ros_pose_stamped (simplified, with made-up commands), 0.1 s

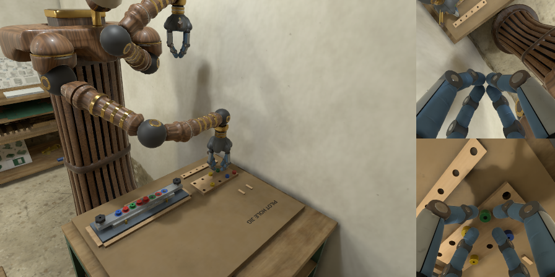R 560 258 79, 0 0 -100, 98 -20 0, 40, tips 0 -30 179, 30 0 179, 0 30 179, -30 0 179. L 289 254 621, 0 0 -100, 0 -100 0, 10, tips 0 14 179, 14 0 178, 0 -15 179, -14 0 178. Base. Camera 1169 -782 867, -49 74 -46, 82 57 4
right_pose: {position: {x: 0.5595, y: 0.2580, z: 0.0791}, orientation: {x: -0.775, y: -0.632, z: -0.001, w: 0.002}}
right_gripper: {position: 0.0404}
right_thumb: {thumb_x: 0.0000, thumb_y: -0.0301, thumb_z: 0.1787}
right_index: {index_x: 0.0302, index_y: 0.0001, index_z: 0.1787}
right_middle: {middle_x: -0.0004, middle_y: 0.0299, middle_z: 0.1792}
right_ring: {ring_x: -0.0302, ring_y: -0.0002, ring_z: 0.1786}
left_pose: {position: {x: 0.2889, y: 0.2539, z: 0.6213}, orientation: {x: -1.000, y: 0.000, z: 0.001, w: 0.000}}
left_gripper: {position: 0.0099}
left_thumb: {thumb_x: 0.0000, thumb_y: 0.0145, thumb_z: 0.1789}
left_index: {index_x: 0.0144, index_y: 0.0005, index_z: 0.1785}
left_middle: {middle_x: 0.0000, middle_y: -0.0150, middle_z: 0.1788}
left_ring: {ring_x: -0.0145, ring_y: 0.0005, ring_z: 0.1784}
base: {forward: 0.0000, left: 0.0000, turn_left: 0.000}

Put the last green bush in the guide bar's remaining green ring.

right_pose: {position: {x: 0.5596, y: 0.2576, z: 0.0768}, orientation: {x: -0.775, y: -0.632, z: -0.001, w: 0.001}}
right_gripper: {position: 0.0382}
right_thumb: {thumb_x: 0.0000, thumb_y: -0.0276, thumb_z: 0.1787}
right_index: {index_x: 0.0278, index_y: 0.0001, index_z: 0.1787}
right_middle: {middle_x: -0.0004, middle_y: 0.0269, middle_z: 0.1787}
right_ring: {ring_x: -0.0282, ring_y: -0.0002, ring_z: 0.1786}
left_pose: {position: {x: 0.2888, y: 0.2541, z: 0.6213}, orientation: {x: -1.000, y: 0.000, z: 0.001, w: 0.001}}
left_gripper: {position: 0.0098}
left_index: {index_x: 0.0147, index_y: 0.0004, index_z: 0.1786}
left_middle: {middle_x: 0.0000, middle_y: -0.0151, middle_z: 0.1788}
left_ring: {ring_x: -0.0148, ring_y: 0.0004, ring_z: 0.1786}
base: {forward: -0.0002, left: -0.0001, turn_left: 0.000}
